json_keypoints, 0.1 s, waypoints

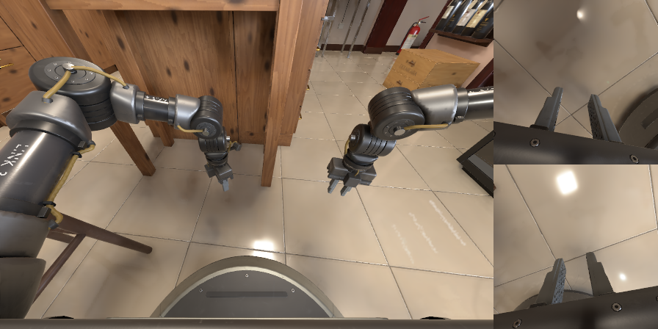R 451 -300 285, 0 0 -100, -26 -97 0, 30. L 511 90 243, 1 -3 -100, -86 -51 1, 36. Base. Head 0 46. Camera 131 0 738, 70 0 -72, 0 -100 0
{"right": {"points": [451.3, -300.2, 405.1, 457.5, -276.1, 285.1, 444.5, -324.1, 285.1]}, "left": {"points": [510.2, 93.0, 363.2, 486.9, 75.4, 243.5, 535.2, 104.1, 243.1]}, "base": [0.0, 0.0, 0.000], "head": [0.001, 0.800]}

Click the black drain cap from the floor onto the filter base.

{"right": {"points": [451.3, -300.5, 405.2, 457.7, -276.3, 285.2, 444.2, -324.1, 285.1]}, "left": {"points": [518.6, 109.4, 302.8, 494.2, 91.6, 183.4, 547.9, 107.9, 183.1]}, "base": [0.2, 0.0, 0.000], "head": [-0.014, 0.800]}
